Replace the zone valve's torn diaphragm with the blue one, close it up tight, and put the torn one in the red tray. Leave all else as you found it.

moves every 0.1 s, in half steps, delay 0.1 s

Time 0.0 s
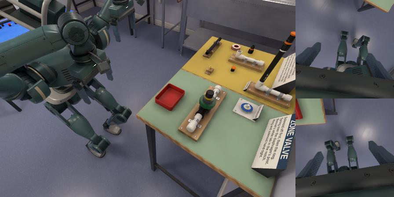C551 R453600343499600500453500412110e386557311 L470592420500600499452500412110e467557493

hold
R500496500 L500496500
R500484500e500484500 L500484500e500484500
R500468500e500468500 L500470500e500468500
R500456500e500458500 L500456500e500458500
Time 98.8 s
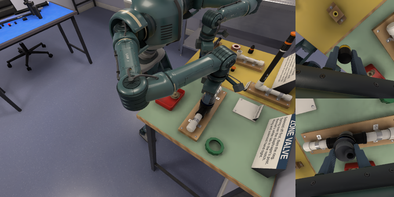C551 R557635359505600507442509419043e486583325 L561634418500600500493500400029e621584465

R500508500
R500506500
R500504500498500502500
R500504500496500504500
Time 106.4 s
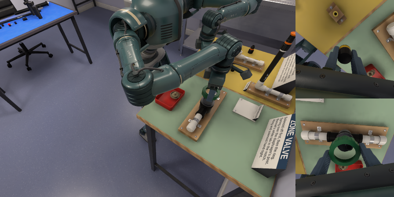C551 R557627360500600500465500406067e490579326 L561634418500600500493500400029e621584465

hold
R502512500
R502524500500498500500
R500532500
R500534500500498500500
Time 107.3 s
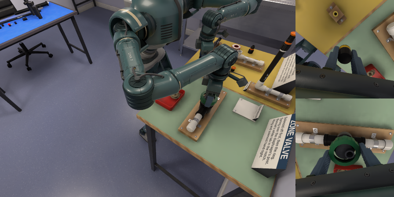C551 R557636359500600500466500406067e490583326 L561634418500600500493500400029e621584465

R500510500
R502508500
R500506502
hold
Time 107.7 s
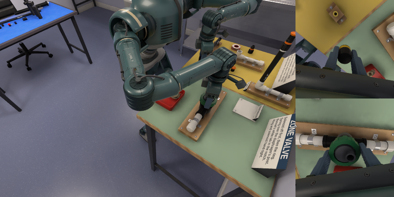C551 R557639359500600500466500406067e490585326 L561634418500600500493500400029e621584465

R498502500
R498502496
R500502498
R502502498
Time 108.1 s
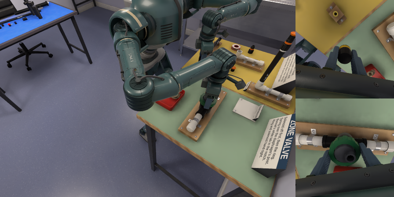C551 R557639359500600500466500406067e490585326 L561634418500600500493500400029e621584465

R502502500
hold
R500504502
R500506500
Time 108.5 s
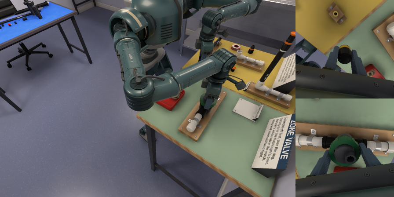C551 R557640359500600500466500406067e490585326 L561634418500600500493500400029e621584465

R500508500e500496500 Le502500500
R500506500
R500504500
hold
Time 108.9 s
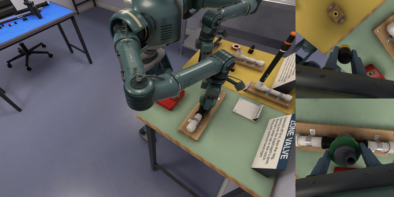C551 R557641360500600500466500406067e490585326 L561634418500600500493500400029e621584465

hold
R500504500500546500500
R500504500500592500500
R500504500500610500500
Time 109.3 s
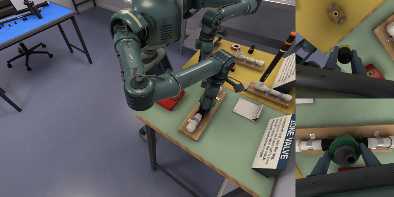C551 R557641360500600500446500416067e490585326 L561634418500600500493500400029e621584465

R500504498500612500500
R500504498500614498500
R500504498500614500500e500496500
R500504498500614500500
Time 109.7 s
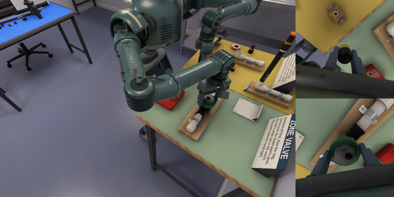C551 R557641360500600500402500483067e490586326 L561634418500600500493500400029e621584465

R500504498498614498500
R500504498498614500500
R500504498500614500500
R500504498498612500500
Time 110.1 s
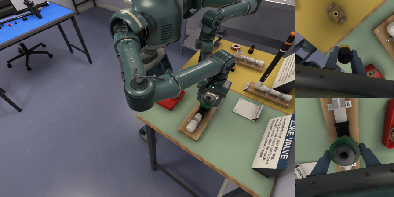C551 R557641360500600500421500562067e490585326 L561634418500600500493500400029e621584465

R500504498498612500500
R500504500498614500500
R498504500498614500500e500500500
R498504500498612500500
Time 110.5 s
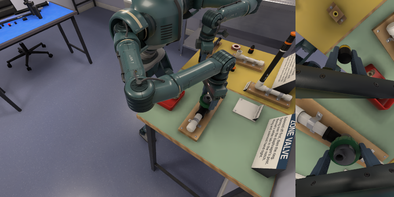C551 R557641359500600500493500600067e490587326 L561634418500600500493500400029e621584465

R498504500498612500500
R500504500498614500500
R500504500498614500500e502500500
R500504500498612500500
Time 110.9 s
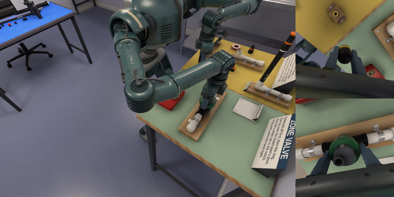C551 R557641359500600500570500572067e490587326 L561634418500600500493500400029e621583465

R498504500500608500500
R498504500500590500500
R500504500500568500510
R500504500500538500500
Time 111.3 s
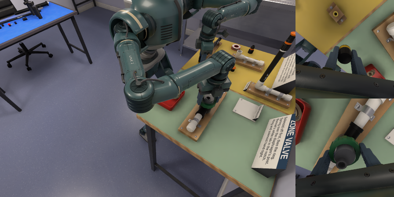C551 R557641359500600500600500508067e490588326 L561634418500600500493500400029e621584465

hold
hold
R500500500500492500500
R500500500500454500500
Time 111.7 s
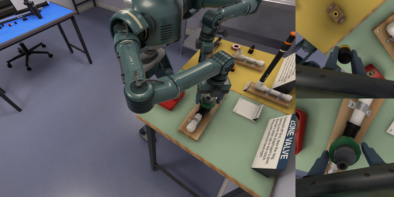C551 R557642359500600500600500498077e490588326 L561634418500600500493500400029e621584465

R500500500500412500500e500494500
R500500500500392500500
R500500500498388500500
R500500500498388500500
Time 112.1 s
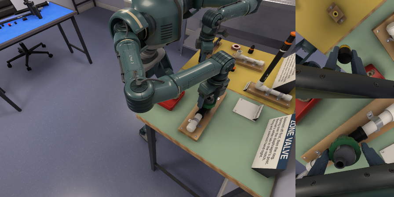C551 R557642359500600500581500558077e490587326 L561634418500600500493500400029e621583465

R500500500500388500500
R500500500500388500500
R500500500500388500500e502490500
R500500500500388502500
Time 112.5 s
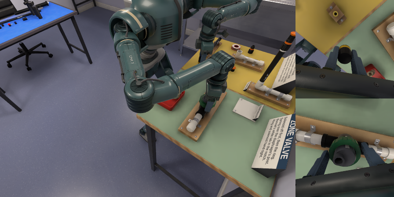C551 R557642359500600500511500599077e490587326 L561634418500600500493500400029e621584465

R500498500500388502500
R500498500500388500500
R500500500500388500500
R500502500500388500500
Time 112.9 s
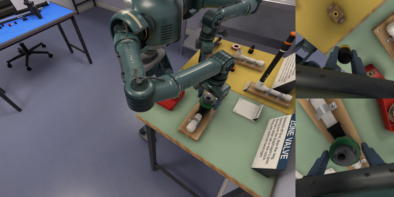C551 R557642359500600500434500575077e490586326 L561634418500600500493500400029e621584465

R500500500500388500500
R500500500500388500500e500492500
R500500500500390500500
R500500500500390500500
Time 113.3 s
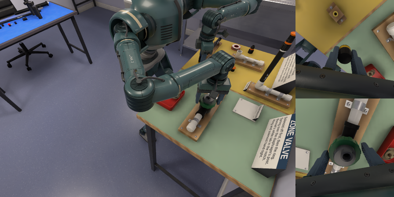C551 R557642359500600500400500501077e490586326 L561634418500600500493500400029e621584465

R498502500500388502500
R500500500500388502500
R500500500500392500500
R500500500500410500500
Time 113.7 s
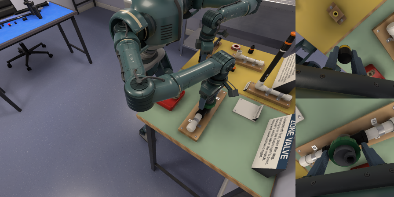C551 R557642359500600500432500427077e490586326 L561634418500600500493500400029e621584465

R500500500500434500500
R500500500500464500500
hold
hold
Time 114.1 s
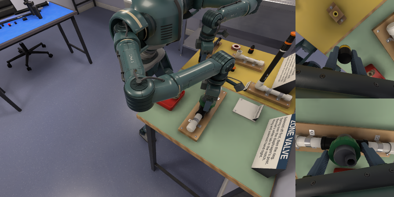C551 R557642359500600500467500406077e490586326 L561634418500600500493500400029e621584465

R500500500500500500460
R500500500500500500460
R500500500500500500460
R500500500500500500460
